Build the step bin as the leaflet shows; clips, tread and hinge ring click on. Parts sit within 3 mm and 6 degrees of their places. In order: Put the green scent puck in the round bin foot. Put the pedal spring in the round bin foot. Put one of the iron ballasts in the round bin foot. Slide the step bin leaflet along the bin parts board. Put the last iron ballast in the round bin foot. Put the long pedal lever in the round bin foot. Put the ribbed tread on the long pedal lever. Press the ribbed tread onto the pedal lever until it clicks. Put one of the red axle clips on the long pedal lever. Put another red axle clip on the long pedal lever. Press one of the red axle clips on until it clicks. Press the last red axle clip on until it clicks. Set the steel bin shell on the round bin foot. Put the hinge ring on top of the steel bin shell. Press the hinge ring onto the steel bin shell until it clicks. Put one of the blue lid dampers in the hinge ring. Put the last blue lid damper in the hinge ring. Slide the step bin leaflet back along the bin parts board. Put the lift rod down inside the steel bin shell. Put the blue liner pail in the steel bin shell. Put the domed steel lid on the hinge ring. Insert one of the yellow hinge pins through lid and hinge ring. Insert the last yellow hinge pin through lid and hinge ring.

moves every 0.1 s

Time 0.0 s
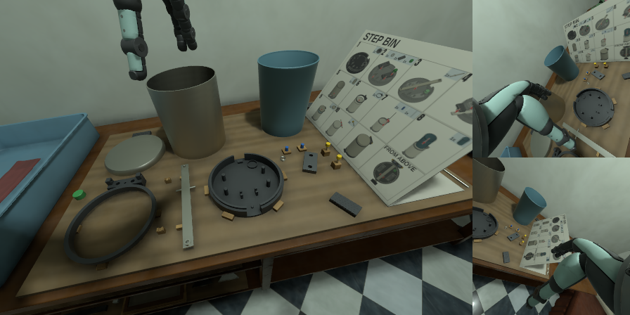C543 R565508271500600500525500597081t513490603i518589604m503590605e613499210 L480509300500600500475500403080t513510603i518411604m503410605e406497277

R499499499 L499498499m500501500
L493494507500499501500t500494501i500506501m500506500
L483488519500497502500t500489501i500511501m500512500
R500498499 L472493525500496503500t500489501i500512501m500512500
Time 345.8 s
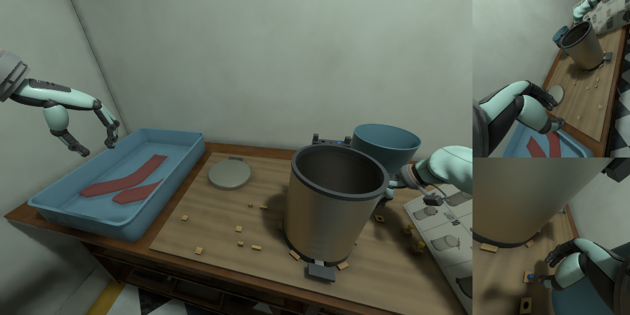C535 R596611342500600500431500572024t513521604i520558605m506558605e613558254 L438536314499600500429500430024t512479604i518443606m503443605e374539268

R500512498
hold
hold
hold
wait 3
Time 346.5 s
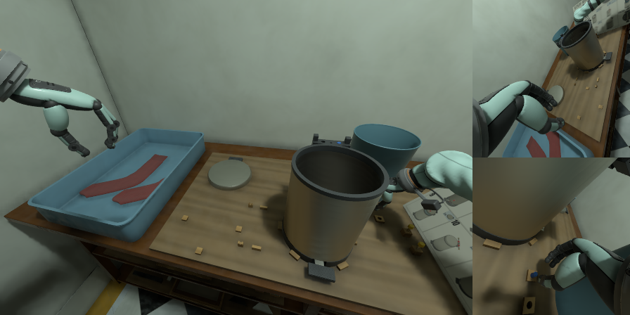C535 R596613342500600500430500571024t513521604i520558605m506558605e612561255 L438536314499600500429500430024t512479604i518443606m503443605e374539268

R500498499
hold
R500498499500499500500
hold
hold
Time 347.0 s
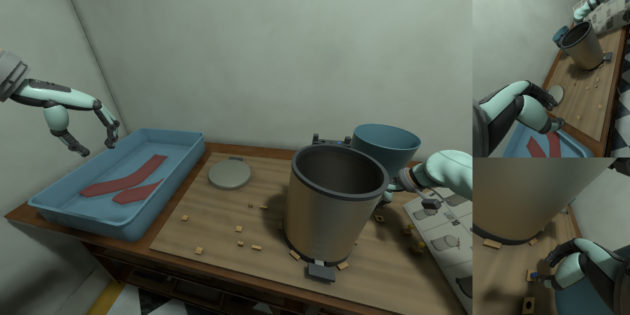C535 R596613342500600500429500571024t513521604i520558605m506558605e612561255 L438536314499600500429500430024t512479604i518443606m503443605e374539268

R500507499501500500500
R500515500
R500516499
R500514499
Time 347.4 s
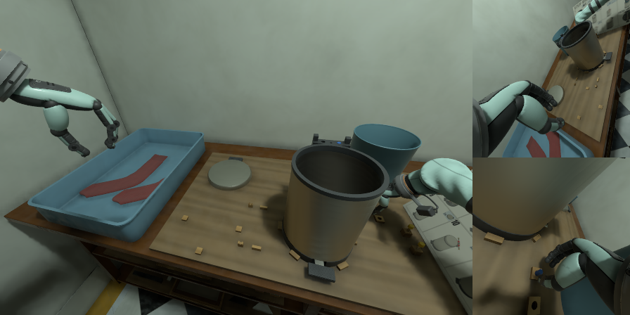C535 R596619343500600500429500571024t513521604i520558605m506558605e611564256 L438536314499600500429500430024t512479604i518443606m503443605e374539268

R500513499e496506503
R500510499e496504503
R500505499
hold
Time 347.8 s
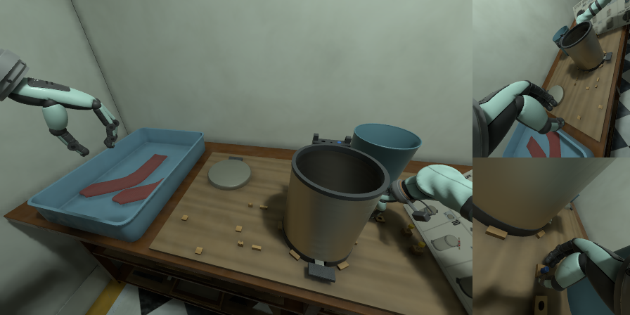C535 R596623343500600500429500571024t513521604i520558605m506558605e610566256 L438536314499600500429500430024t512479604i518443606m503443605e374539268

hold
hold
Rt500505500i500495500m500496500
hold
Ri500495500m500496500
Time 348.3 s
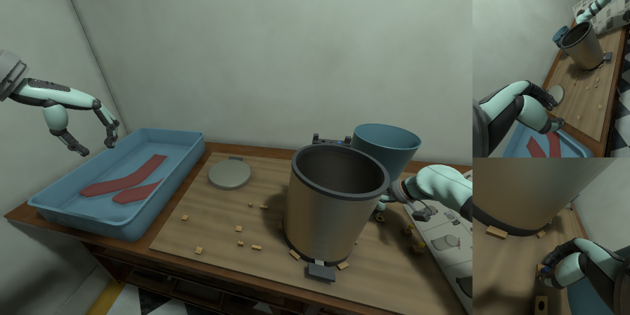C535 R596623343500600500429500571017t513525604i520554605m506555605e610566256 L438536314499600500429500430024t512479604i518443606m503443605e374539268

Rt500504500i500495500m500496500
Ri500495500m500496500
Rt500503500i500495500m500496500
Rt500503500i500495500m500496500
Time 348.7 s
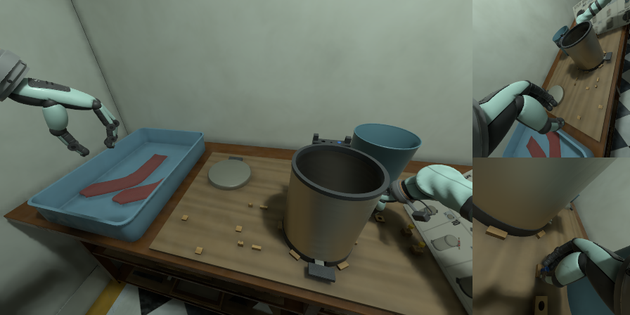C535 R596623343500600500429500571009t513528604i520549605m506550605e610566256 L438536314499600500429500430024t512479604i518443606m503443605e374539268

Rt500504500i500495500m500496500
Ri500494500m500495500
Rt500499500i500498500m500495500
Rt500502500i500498499m500499500
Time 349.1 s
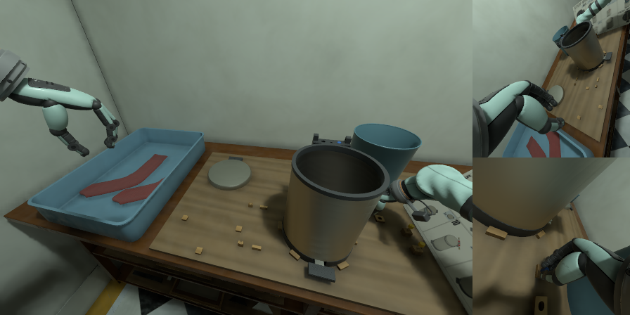C535 R596623343500600500429500571005t513529605i520545606m506546606e610566256 L438536314499600500429500430024t512479604i518443606m503443605e374539268

R500499498t500505499i499498499m500500499
hold
Rt501506498i499497499m500498499
hold
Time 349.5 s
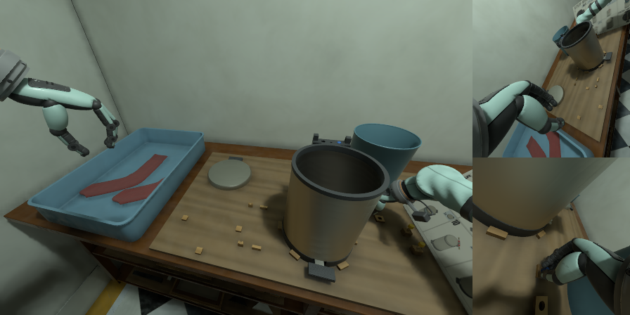C535 R596623342500600500429500571003t513531604i520545606m506548605e610566256 L438536314499600500429500430024t512479604i518443606m503443605e374539268

Rt501504499
hold
R500493499500501500500
R500483499
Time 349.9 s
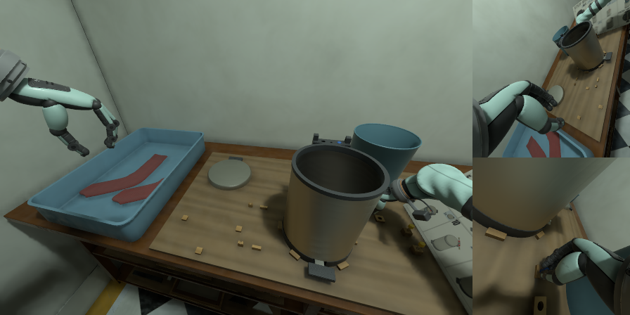C535 R596622343500600500430500571003t513530605i520545606m506547605e611565256 L438536314499600500429500430024t512479604i518443606m503443605e374539268

R499471499500504500500
R496461500500509500500
R493454501500512500500
R491451501500513500500e504469496
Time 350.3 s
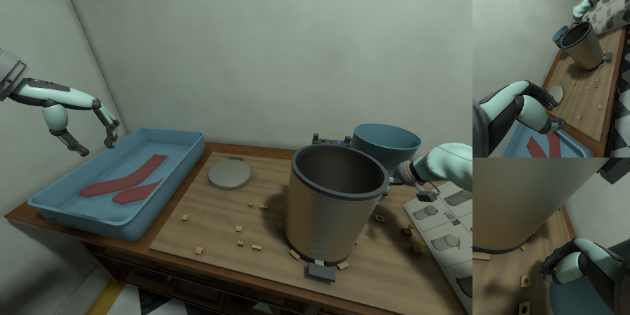C535 R593604343501600500441500580003t513530605i520545606m506547605e614556254 L438536314499600500429500430024t512479604i518443606m503443605e374539268

R490450502501514500500e502467497
R490449503500514501500e498468499
R490449502500514501500
R490449502500514500500
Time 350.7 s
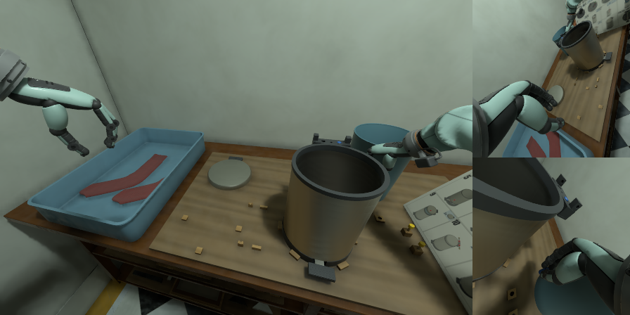C535 R589582345500600501459499591003t513530605i520545606m506547605e614541252 L438536314499600500429500430024t512479604i518443606m503443605e374539268

R489449503500514500500
R488450503500514500500
R486451503500514500500
R484451504500515500500
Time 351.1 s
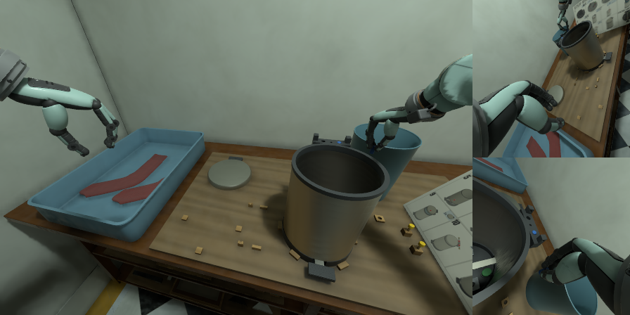C535 R583560347500600500480500598003t513530605i520545606m506547605e609528253 L438536314499600500429500430024t512479604i518443606m503443605e374539268

R479456507500516500500e475471511
R471464510500516500500
R463476512500516499500
R456489514501516499500
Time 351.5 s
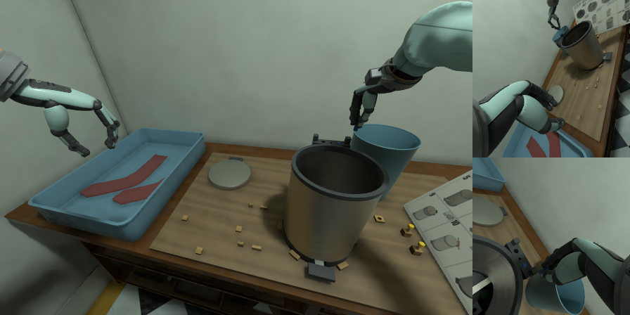C535 R569547352501600500505500600003t513530605i520545606m506547605e597517260 L438536314499600500429500430024t512479604i518443606m503443605e374539268

R457502514501516500500
R465514511501515500500
R477520507501513500500
R491521502500509500500
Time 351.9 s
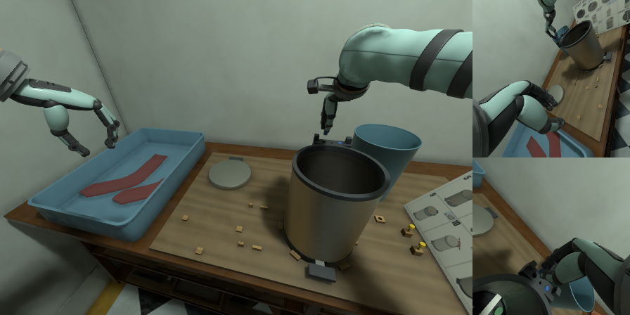C535 R556554357502600500526500597003t513530605i520545606m506547605e584516267 L438536314500600500429500430024t512479604i518443606m503443605e375539268

R499515498500505500500
R501506498
hold
hold
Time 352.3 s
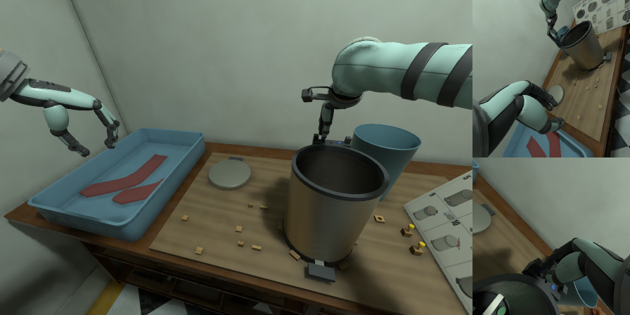C535 R556557357502600500529500596003t513530605i520545606m506547605e583517268 L438536314499600500429500430024t512479604i518443606m503443605e374539268

hold
R501499498499500501500
R501499498498500501500
R502500498497500501500
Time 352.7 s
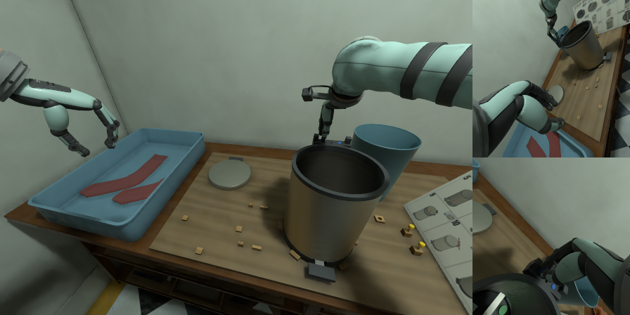C535 R556558357501600498529502596003t513530605i520545606m506547605e583517268 L438536314500600500429500430024t512479604i518443606m503443605e374539268

R502501498497500501500
R501503498
R501504498
hold
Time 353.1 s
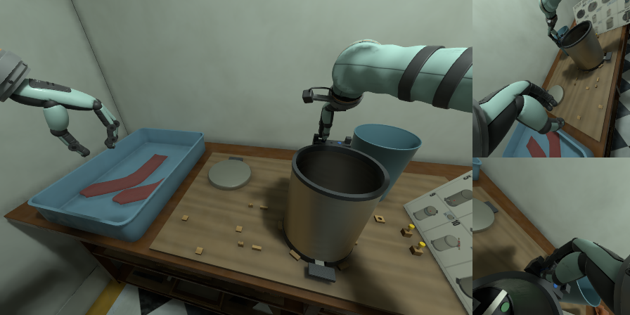C535 R556559357500600496529504596003t513530605i520545606m506547605e583518269 L438536314500600500429500430024t512479604i518443606m503443605e374539268

R501500499
hold
hold
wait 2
R501499498
